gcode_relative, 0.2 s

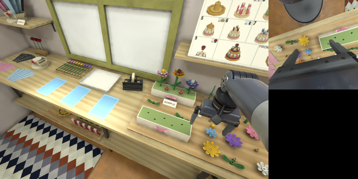R 396 37 211, 0 0 -100, 0 100 0, 110. Base. Head 25 42. Camera 16 189 665, 67 31 -67, 42 -91 0

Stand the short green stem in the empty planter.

G91 G1 X0.1 Y0.6 Z-15.5
